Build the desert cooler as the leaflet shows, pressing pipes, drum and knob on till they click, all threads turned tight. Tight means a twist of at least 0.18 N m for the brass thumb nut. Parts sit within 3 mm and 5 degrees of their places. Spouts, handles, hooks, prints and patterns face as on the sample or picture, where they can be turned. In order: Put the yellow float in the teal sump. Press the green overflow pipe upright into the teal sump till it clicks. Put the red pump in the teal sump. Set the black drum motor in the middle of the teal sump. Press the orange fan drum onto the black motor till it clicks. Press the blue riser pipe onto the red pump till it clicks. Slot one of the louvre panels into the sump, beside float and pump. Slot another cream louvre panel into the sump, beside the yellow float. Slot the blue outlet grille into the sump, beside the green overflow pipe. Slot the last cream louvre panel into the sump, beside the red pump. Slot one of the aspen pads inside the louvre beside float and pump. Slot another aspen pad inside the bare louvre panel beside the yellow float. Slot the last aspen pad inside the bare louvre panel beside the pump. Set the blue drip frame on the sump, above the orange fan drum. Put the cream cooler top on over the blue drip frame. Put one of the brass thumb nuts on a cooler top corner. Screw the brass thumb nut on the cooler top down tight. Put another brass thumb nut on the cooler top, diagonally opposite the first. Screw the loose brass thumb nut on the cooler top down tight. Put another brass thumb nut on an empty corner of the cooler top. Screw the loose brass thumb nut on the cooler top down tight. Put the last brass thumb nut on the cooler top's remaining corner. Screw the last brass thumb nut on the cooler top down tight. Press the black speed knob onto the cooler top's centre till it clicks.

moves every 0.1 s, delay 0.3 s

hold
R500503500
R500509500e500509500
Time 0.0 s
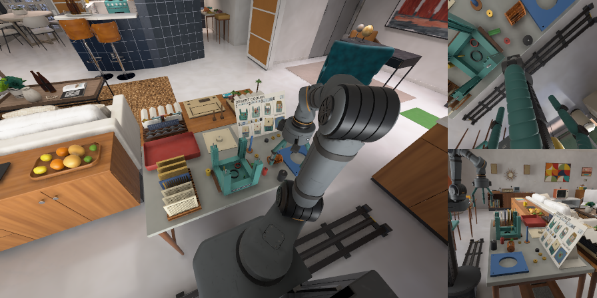C548 R567641361501600500593500538128e555543308

R500515500e500517499
R500515500e500517499
R500508500e500510499
hold
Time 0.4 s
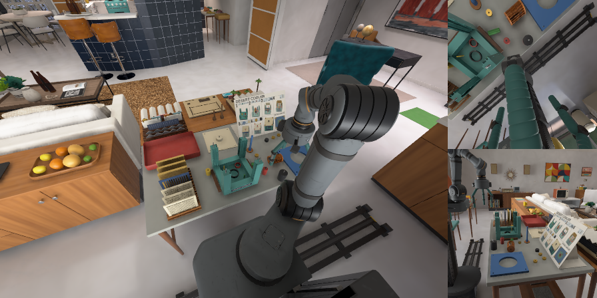C548 R567641361501600500593500538128e555543308

hold
hold
R500501500
R500501500500500500460
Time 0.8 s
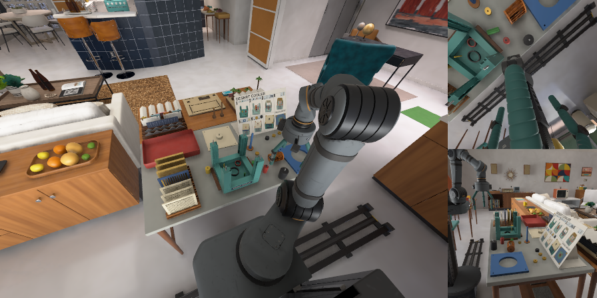C548 R567640361501600500593499538128e555543308

R496501501500500500460
R490501503501500500460
R478501508501499500460
R465501512502498500460
R455502515503497500460
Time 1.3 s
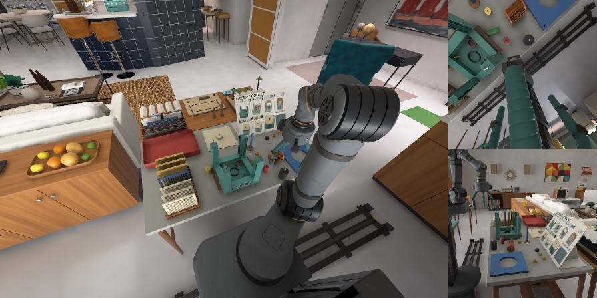C548 R565641361501600500593499538120e554543308

R451503516503497500460
R449503517503498501462
R449503517503498501500
R449503517503497500500
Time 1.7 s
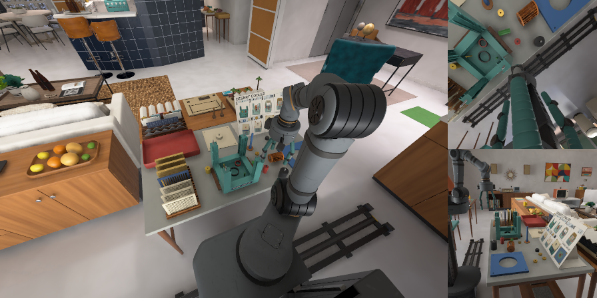C548 R549642367501600504591498541085e547543311

R449503517503497500500
R449503517504497501500
R449503517504497501500
R450502517503497501500
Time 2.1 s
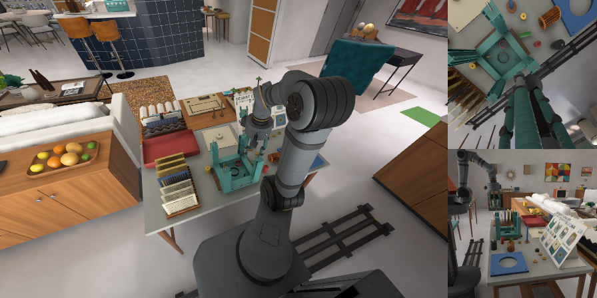C548 R527643375501600508590496544052e537543318

R450502517503498501500
R449503518504498500500
R449503517504497500500
R451509516504497501500
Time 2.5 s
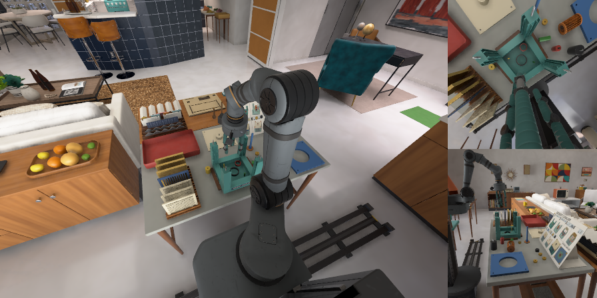C548 R504644382500599512588494547052e525544327

R456519515504498501500
R469532512503498500500
R483544507
R495551502
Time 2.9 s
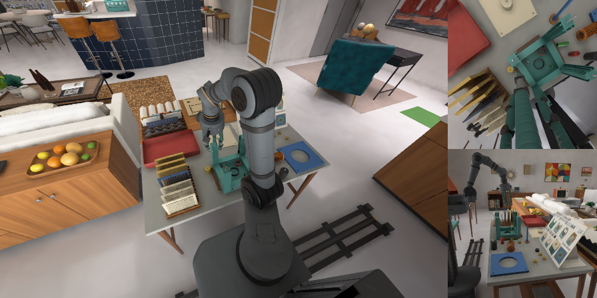C548 R483648389500599517586491550052e510548335

R501553501
R502553500
R502553500
R502547500
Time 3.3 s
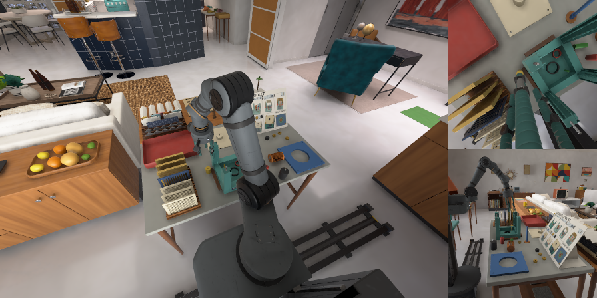C548 R475667392500598519585490551052e500555345

R502538500
R502528499
R501518499
R501509500
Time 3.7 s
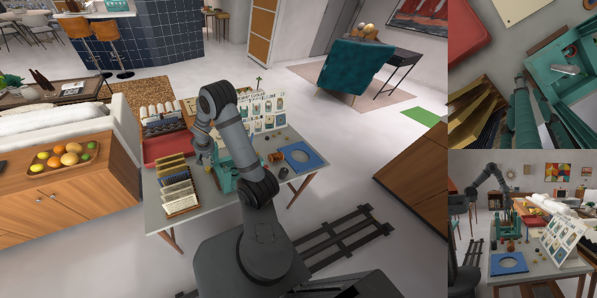C548 R475689392500598519585490551052e493566355

hold
hold
hold
R500501500
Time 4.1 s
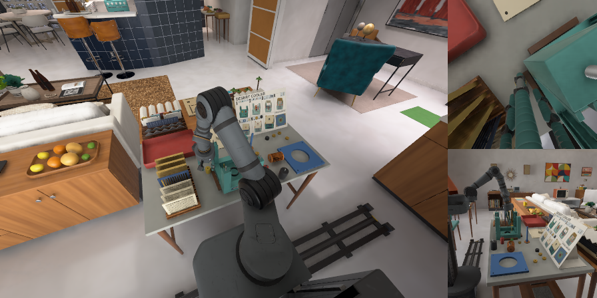C548 R476696392500598519585491551052e492570357

R499505502
R498510504
R498516505
R498519506
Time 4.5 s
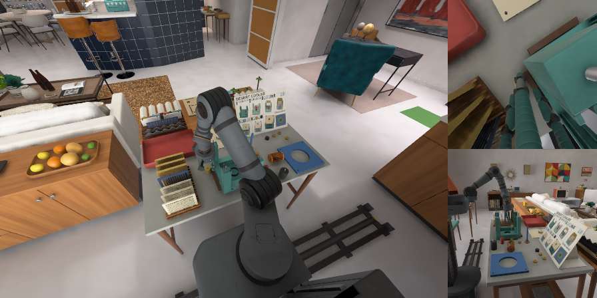C548 R475697392499598519585491551052e491571358

R499516504
R499510502
hold
R500501501
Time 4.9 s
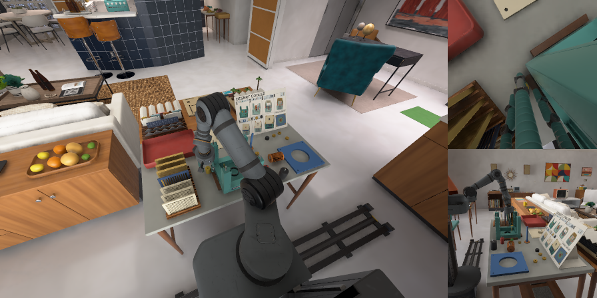C548 R475704394500598519585491551052e490577361

hold
hold
R500500500500501500476
hold
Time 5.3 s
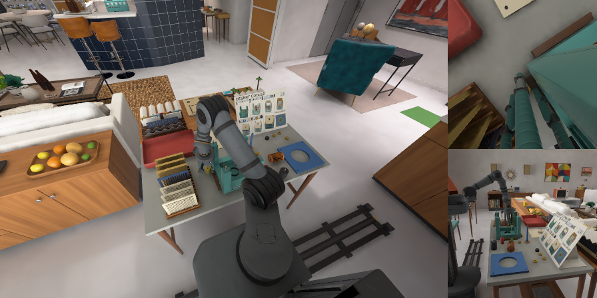C548 R474705395499598519585491551052e490579362

hold
hold
hold
hold
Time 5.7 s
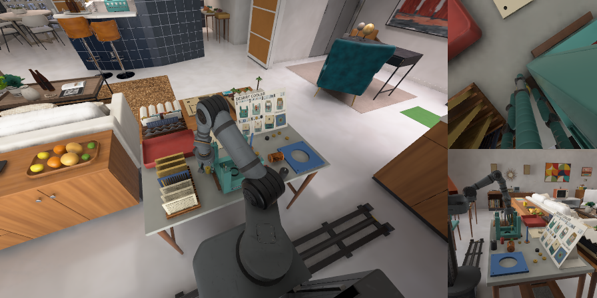C548 R474705395500598519586491551039e490579362

R500499500
R500493500500500500496
R500484500
R500471499
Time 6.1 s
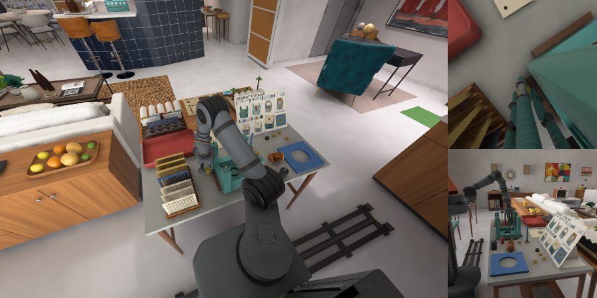C548 R474705395500598519586491551031e490578361

R500458499
R500450499
R500448499
R501446499
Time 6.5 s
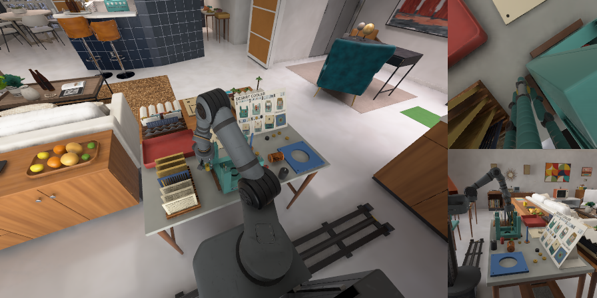C548 R474693395499598519586491551031e492568357

R502446498499498500500
R508449495499491500500
R515453491499483499500
R523465487498476499500
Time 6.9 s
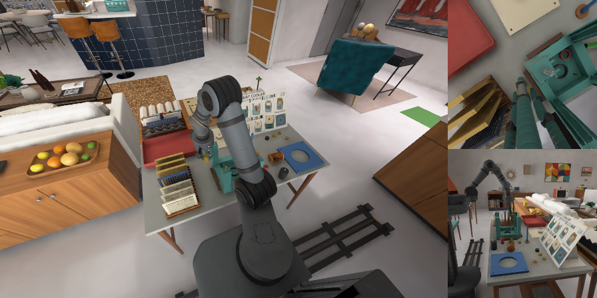C548 R475669394499598519585491552031e500555345

R527478486497470499500
R528487491498468500500
R527490497499467500500
R525492506499467500500
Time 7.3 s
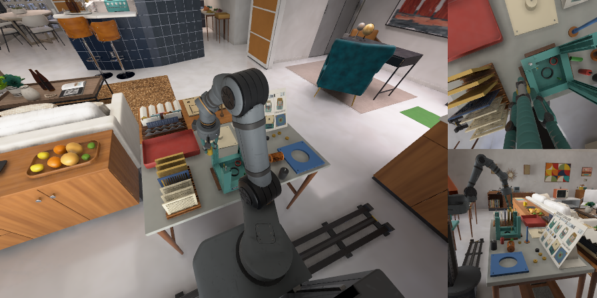C548 R484653389494598516563491577031e514548336

R522496515500468501500
R519508524501469501500
R517521527502472501500
R511537519502482501500
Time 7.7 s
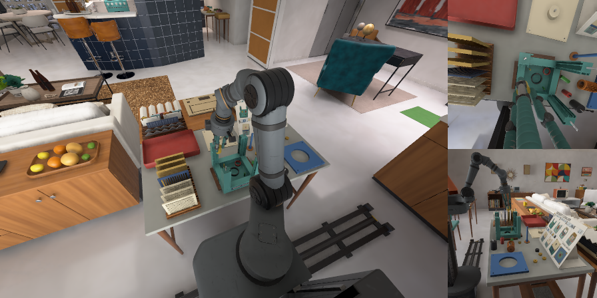C548 R495650391486599510519492598031e525548337

R505549509502491501500
R501553502
R500551500
R500545500
